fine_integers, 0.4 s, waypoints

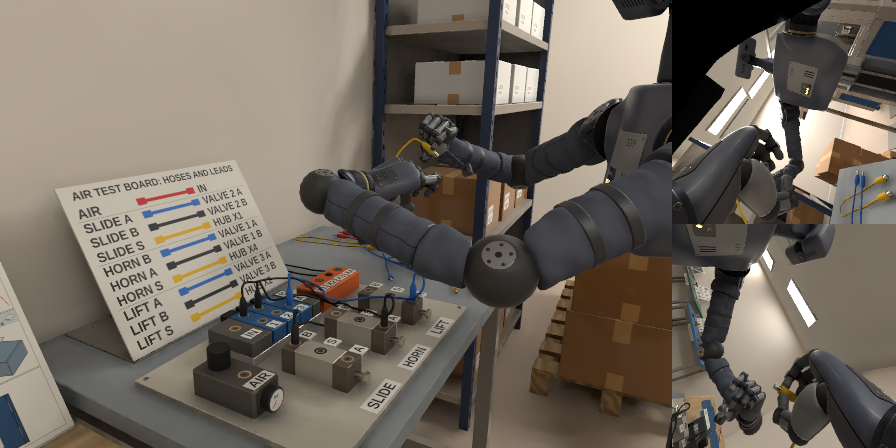R 456 -93 1138, 38 87 -30, -47 46 75, 0, tips 18 35 106, 19 55 107, 6 45 63, -10 43 56, -22 41 51. L 465 13 1054, -36 -77 -52, 76 8 -64, 12, tips 18 -28 107, 17 -67 108, 6 -44 74, -10 -41 66, -21 -39 59. Base. Camera 448 938 1251, 18 -95 -25, -98 -19 0
45591,-9297,113804,-2748,21252,13448,0,1769,3515,10581,1904,5539,10717,627,4454,6265,-1001,4312,5622,-2176,4143,5120,46522,1307,105383,14249,22074,-14559,1244,1759,-2779,10671,1750,-6693,10764,595,-4353,7407,-1017,-4072,6596,-2111,-3926,5933,0,0,0

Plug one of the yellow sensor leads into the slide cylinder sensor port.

44917,-6222,109998,-5713,19643,15545,0,2048,5355,9631,2302,3665,9244,627,4457,6257,-1024,4261,5572,-2121,4099,5160,46568,927,105384,14115,22011,-14592,1246,1736,-2794,10621,1743,-6678,10836,591,-4362,7408,-1019,-4070,6607,-2148,-3938,5853,-1,1,-1
